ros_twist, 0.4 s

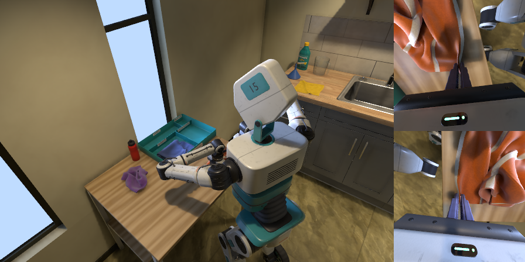R 355 -126 15, 5 1 -100, 96 28 5, 7. L 307 95 15, 5 0 -100, -99 -14 -5, 7. Base. Camera -519 598 1132, 71 -34 -62, -48 -88 -7

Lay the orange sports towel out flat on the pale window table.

right_twist: {linear: {x: 0.010, y: 0.005, z: 0.001}, angular: {x: -0.01, y: 0.01, z: 0.00}}
right_gripper: {position: 0.007}
left_twist: {linear: {x: 0.012, y: 0.003, z: 0.000}, angular: {x: 0.00, y: 0.01, z: 0.00}}
left_gripper: {position: 0.006}
cmd_vel: {linear: {x: 0.000, y: 0.000}, angular: {z: 0.000}}
